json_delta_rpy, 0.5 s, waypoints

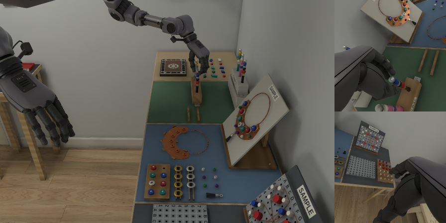R 430 -399 373, 0 0 -100, 100 0 0, 96, tips 15 -12 123, 26 105 124, 5 106 125, -16 106 122, -40 102 103. L 427 431 159, -2 0 -100, -98 19 1, 22, tips 15 -29 124, 22 -65 126, 5 -65 126, -11 -40 66, -27 -38 59. Base. Camera 942 -742 777, -42 72 -55, 87 49 -1

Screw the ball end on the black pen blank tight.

{"right": {"position": {"x": 0.2, "y": 0.0, "z": 0.1}}, "left": {"position": {"x": 3.1, "y": -1.4, "z": 0.7}, "rotation": {"roll": 0.1, "pitch": -0.6, "yaw": 59.0}, "grip": 0.23, "thumb": {"thumb_x": 0.1, "thumb_y": 0.3, "thumb_z": 0.0}, "index": {"index_x": 0.0, "index_y": 0.1, "index_z": 0.0}, "middle": {"middle_x": 0.0, "middle_y": 0.1, "middle_z": 0.0}, "ring": {"ring_x": -0.2, "ring_y": 0.0, "ring_z": -0.4}, "little": {"little_x": -0.3, "little_y": 0.0, "little_z": -0.3}}}
